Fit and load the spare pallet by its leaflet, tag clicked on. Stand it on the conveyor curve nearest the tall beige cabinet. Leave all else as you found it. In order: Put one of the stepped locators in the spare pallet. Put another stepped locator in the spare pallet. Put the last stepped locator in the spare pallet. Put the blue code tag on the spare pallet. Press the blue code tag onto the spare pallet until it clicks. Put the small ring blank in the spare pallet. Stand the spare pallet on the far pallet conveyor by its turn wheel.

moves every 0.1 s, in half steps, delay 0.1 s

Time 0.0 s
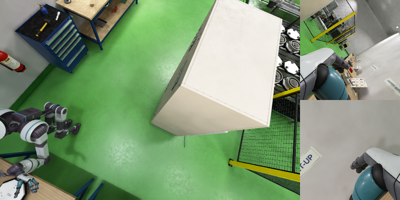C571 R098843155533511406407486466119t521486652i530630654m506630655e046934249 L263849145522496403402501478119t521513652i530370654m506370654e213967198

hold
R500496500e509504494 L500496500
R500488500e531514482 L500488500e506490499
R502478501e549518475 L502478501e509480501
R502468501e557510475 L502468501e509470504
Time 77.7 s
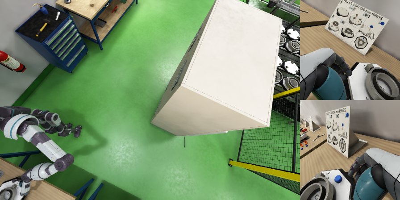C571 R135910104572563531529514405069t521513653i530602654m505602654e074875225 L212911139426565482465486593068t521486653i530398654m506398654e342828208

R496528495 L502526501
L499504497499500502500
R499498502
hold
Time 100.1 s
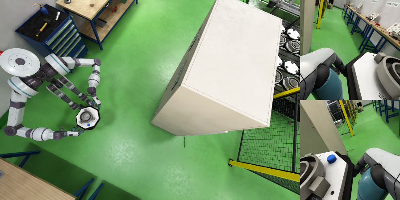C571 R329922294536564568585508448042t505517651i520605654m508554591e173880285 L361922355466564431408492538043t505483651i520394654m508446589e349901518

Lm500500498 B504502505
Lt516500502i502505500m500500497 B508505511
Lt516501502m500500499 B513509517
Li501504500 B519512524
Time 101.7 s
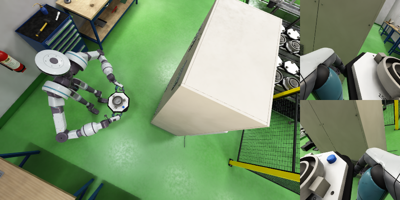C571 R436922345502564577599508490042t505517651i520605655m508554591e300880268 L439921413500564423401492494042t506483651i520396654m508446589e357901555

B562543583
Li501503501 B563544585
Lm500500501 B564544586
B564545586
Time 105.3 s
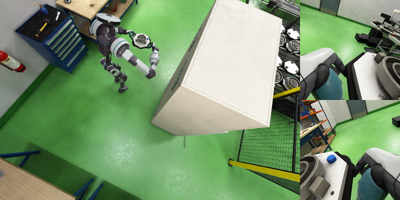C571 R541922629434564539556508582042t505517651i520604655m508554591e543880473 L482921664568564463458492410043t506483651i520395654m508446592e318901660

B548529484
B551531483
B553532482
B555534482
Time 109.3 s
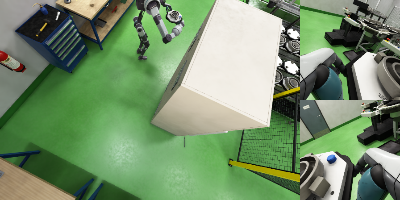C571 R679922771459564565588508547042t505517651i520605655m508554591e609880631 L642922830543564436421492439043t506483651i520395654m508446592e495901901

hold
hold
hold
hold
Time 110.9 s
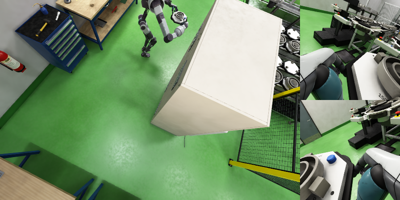C571 R701921766467564569593508536042t505517651i520604655m508554591e615880635 L672921828535564431414492449043t505483651i520395654m508446592e531901915

B555517463
B558518460
Lm500500499 B562519457
B565519455
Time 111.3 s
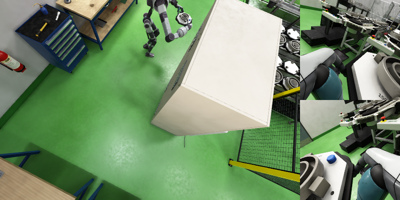C571 R721921758475564572596508526042t505517651i520604655m508554591e620880638 L699921824527564428409492459043t506483651i520395654m508446592e567901925

B568520454
B570520453
B572521451
B573521450
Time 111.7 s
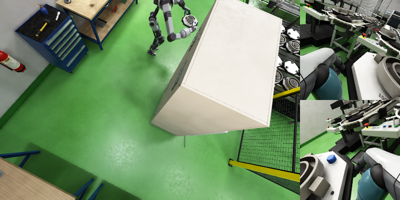C571 R741922748484564575599508514042t505517651i520604655m508554591e628880640 L727921816518564425405492470043t506483651i520395654m508446591e613901933

B574522449
B575522449
B576522448
B576522448
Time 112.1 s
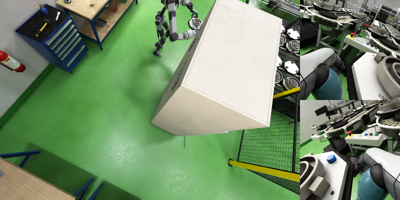C571 R765922733495564576600508500042t505517651i520604655m508554591e637880642 L760921802507564423402492484043t506483651i520395654m508446591e664901934

B576522448
B575521449
R497478524 B574521450
B572521451
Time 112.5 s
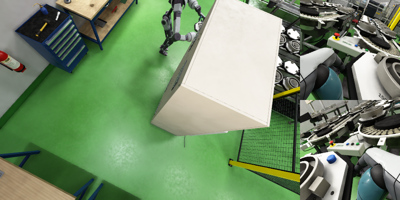C571 R788922711507564576598508483042t505517651i520604655m508554591e646880643 L795922779494564423400492500043t506483651i520395654m508446591e717901927

B570521452
B568520453
B566519455
B563519457
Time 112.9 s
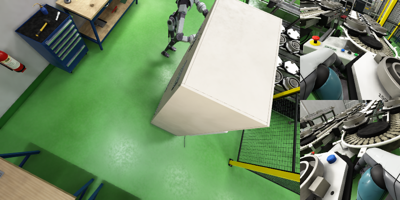C571 R803922692517564575596508472042t505517651i520604655m508554591e655880642 L818922760485564424401492512043t506483651i520395654m508446591e764901914

B560518459
B556517461
B552516464
B548515467
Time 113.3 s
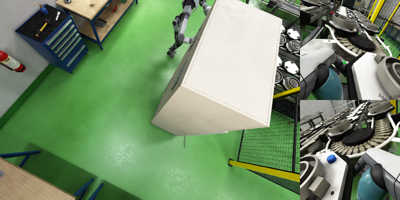C571 R815922672525564572591508460042t505517651i520604655m508554591e662880640 L838922737476564427403492524043t506483651i520395654m508446591e803901897

B544514469
B540512472
B536511476
B531510480
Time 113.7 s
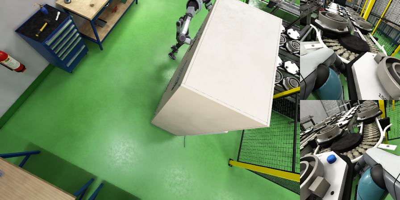C571 R823922655532564569587508452042t505517651i520605655m508554591e667880639 L853922718469564429406492534043t506483651i520395654m508446591e831901881

B525508483
B520507486
B515505489
B510503493
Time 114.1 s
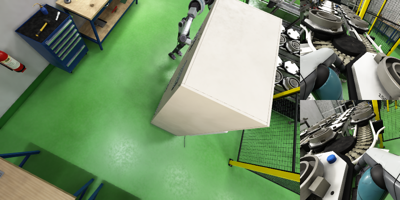C571 R827922647536564568585509448042t505517651i520605655m508554591e670880637 L859922708466564431408492538043t506483651i520395654m508446591e846901871

hold
hold
hold
hold
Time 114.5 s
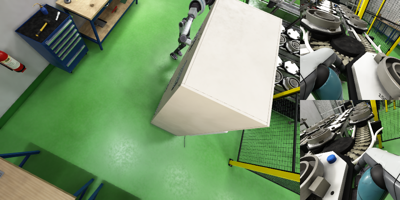C571 R827922645536564568584508447042t505517651i520605655m508554591e671880637 L860922706465564431408492539043t506483651i520395654m508446591e850901869

hold
hold
hold
hold
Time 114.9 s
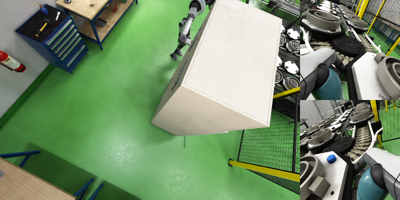C571 R827922645536564568584508447042t505517651i520605655m508554591e671880637 L860922706465564431408492539043t506483651i520395654m508446591e849901869

hold
R529476507 L504476472
R549476486 L526476452
R565476473 L542478439500502500500t516500502i501504500
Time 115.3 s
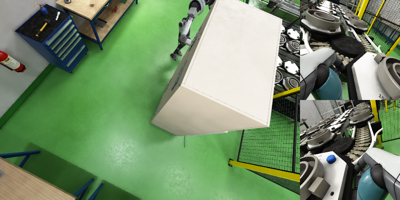C571 R829922644536564567584508447043t505516651i520604655m508554591e672881637 L862921704465563431408492539044t505485651i520395654m508446591e850901868

R570478469499496502500 L544478435502502501500t516499502i501505500m500500499
R569476470 L543476437m500500498
R565470473497498501500 L542472439500502500500t516500502e544502428
R563470476 L541472440t516501502i502504500
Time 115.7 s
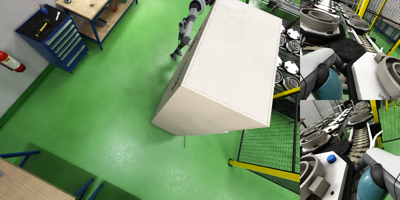C571 R841922633535564568585510448042t505517651i520605655m508554591e685885635 L874922693464564432408490539043t506483651i520395654m508446590e856903857

R564474474498498499500 L542472439
R567476474498498499500 L544472438500502500500t516502502m500500501
R568474472 L544472438
R568470472497498501500e582488486 L544472438i501503501
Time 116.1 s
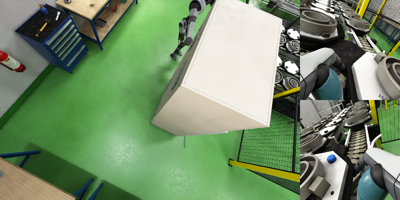C571 R852922623535564569584511447042t506517651i520605655m508554591e699887634 L885922683463563432409488539043t505484651i520396654m508446589e863903846

R565470473e584484487 L542472439m500500501
R565472473498498499500e585484493 L541470440501500498500
R565470473498498499500e588484497 L542466439
R568470472e590480496 L543468437500502500500t516501502i502505500
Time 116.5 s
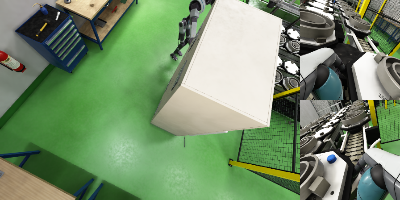C571 R864922612534564569584513447042t506517651i520605655m508554591e715885633 L897922673462564433409487539043t506484651i520395654m508446591e868903834

R564472474 L541474440m500500499
R551478487496498500500 L526480452
R535484501t515498502 L509486468
R519490515497498498500m500500499 L493490481
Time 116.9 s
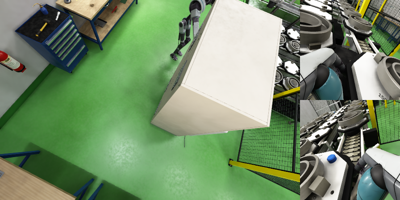C571 R873924604533564569584514447042t506518651i520606654m508554591e730883633 L907924664461564434409486540043t506483651i520395654m508446590e872901823

R509492523 L486492489
R508488524 L483488489i501504501
R510486521i502495500m500500499 L484486488t515502502m500500501
R512484522t516498502 L484482488
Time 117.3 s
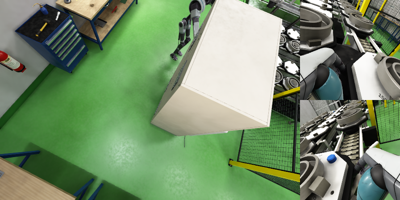C571 R874928603533564569584514447042t506517651i520606654m508554590e733884634 L907928664461564434409486540043t506484651i520395654m508446590e871902822

R512482522m500500499 L486484489
Lt516499502i502507500m500500499
Lt516498502i502508500m500500497
L481470488m500500496
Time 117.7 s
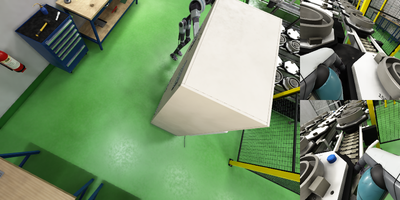C571 R874930603533564569584514447042t506517651i520605654m508554589e734885635 L908930664461564433409486540043t506484651i520395654m508446590e870903822

Rt515497502m500500501 Lt516499502i502506500m500500496
R509472520i501497501 Lt516500502i502505500
R508474517 L485470490i502504500m500499500
R506474513m500500501 L487470494t515501502m500500502
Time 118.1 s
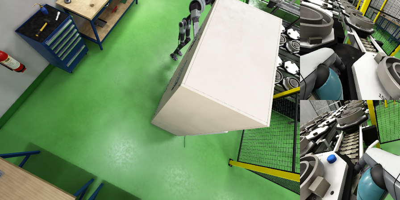C571 R874930603533564569584513447042t506517651i520605654m508554590e734885635 L907931664461564433409486540043t506484651i520396654m508446586e870903822

R502476511 L489472498i501503501m500500503e509492497
R501476506t515500502i501494500 L493472500t515502502m500500503e510492499
R499478502t516502502i502493500m500500497 L494472501e507492500
R497482501i502493500m500500496 L496476502m500500502e506494499
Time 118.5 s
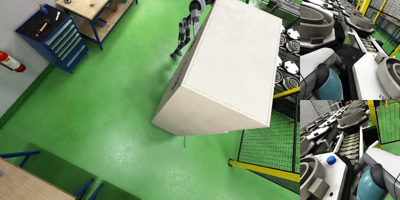C571 R874930603533564569584512448043t506516651i520604655m508554591e734885635 L907931665461564433409487540043t506484651i520396654m508446589e871903823

R497484498t515502502i501494500m500500496 L496478502e504496500
R495484497t515500502i500496500m500500497 L494480501i501502500e504498500
R497484498t515499502m500500499 L492480497m500500501e504498498
Rt514498501i499497499m500500501
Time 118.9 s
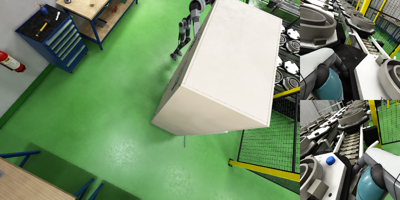C571 R873930602533564570585512449041t508518652i523603655m508554586e735885635 L909931668462564434409487540043t508484651i520396655m508446590e871902825

R498484499i499497500m500500502
Rt512498501m500500503
Rt508498501i498498500 Lt509501501
R496484495t508497501i498499499m500500502 L489482491t509502501i501502500
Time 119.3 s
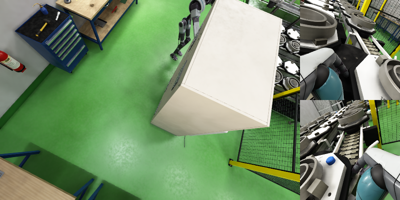C571 R873931602532564570585512449041t509517652i523603655m508554588e735885635 L909931668462565434409487540043t508484651i520396654m508446591e871901825

R494486491t507495501i498501499m500500503 L492482495t509504501i501499500m500500501
R493486488t507493501i498503500m500500504 L494482498t508506501i501498500m500500502
R491486485t507493501 L494484498t509506502
R490488482t508494501i497502500 L496484500t511506502i502500501
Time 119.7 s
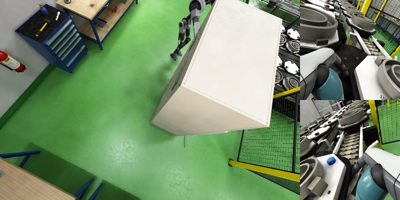C571 R873930602532564570585512449046t512513652i523606655m508554592e736885635 L909931669462564434409487540047t508486651i520393654m508446592e871901826

R489486484t510495501 L500484504t513505502
R486474477t512497501 L508474522t516505502
R475450465t511498501i501500500 L515460536t518504501
R462420473t502501500 L510438544t507497500i500501500
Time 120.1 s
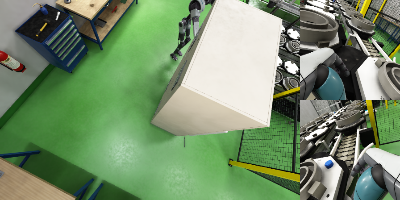C571 R870927597533564569585512448053t523508653i520607655m508554593e734883634 L910927672461564433409488540053t521492654i522393655m508446593e872900828

R454400497t498502500e434468470 L496420547t499490500i500506500m500500497
R445400526t496502500e411472472 L479410548t496499500i500499500m500499500
R433414545 L469416552i500499500m500500501
R425446566 L456436557
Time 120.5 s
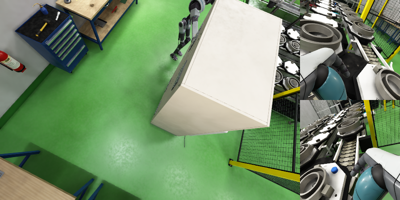C571 R860909598533565568584512447051t522509654i522607655m508554593e722878629 L909912681462564433409488540047t522488654i522395655m508445592e875893838

R423462572 L446450563e499464573
R429476571 L435468568e493464578
R441478559 L433474567e488466578
R465486537 L439482558e486470567
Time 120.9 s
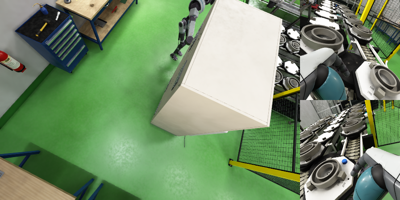C571 R845903612533565568584512447051t522509654i522607655m508554593e700877628 L897904695462564433409488539051t522491653i522394655m508446593e874887852

L452486545e487472553
L472492525
hold
hold
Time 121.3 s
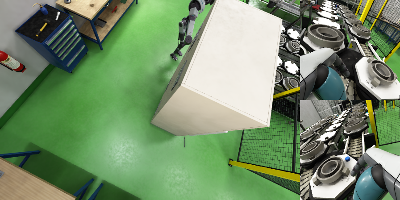C571 R842901615533565568584512448051t522509654i522607655m508554593e694876628 L889901703462564433409488539051t522491653i522394655m508446593e871882863

hold
hold
hold
R500496500 L499496502
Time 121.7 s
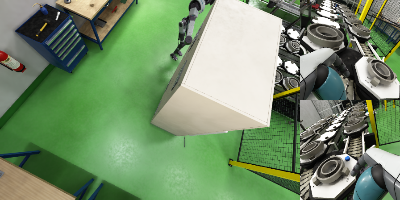C571 R842901615533565569584513448051t522509654i522607655m508554593e694876628 L889901703462564433409487540051t522491653i522394655m508446593e871882863

R500496500
hold
hold
hold
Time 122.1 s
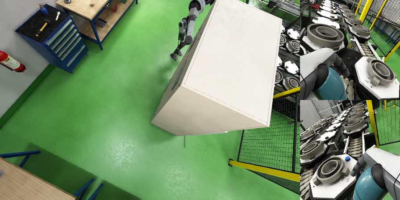C571 R842901615533565569584512448051t522509654i522607655m508554593e694876628 L889901703462564433409487540051t522491653i522394655m508446593e871882864

hold
hold
hold
hold
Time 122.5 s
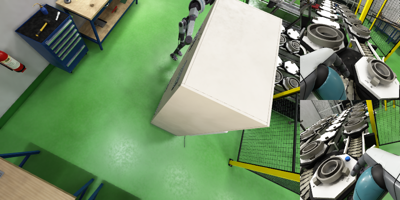C571 R842901615533565569584512448051t522509654i522607655m508554593e694876628 L889901703462564433409487540051t522491653i522394655m508446593e871882863

hold
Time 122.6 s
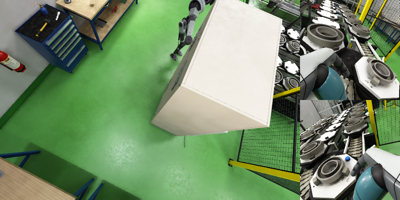C571 R842901615533565569584512448051t522509654i522607655m508554593e694876628 L889901703462564433409487540051t522491653i522394655m508446593e871882863

R500498500
done
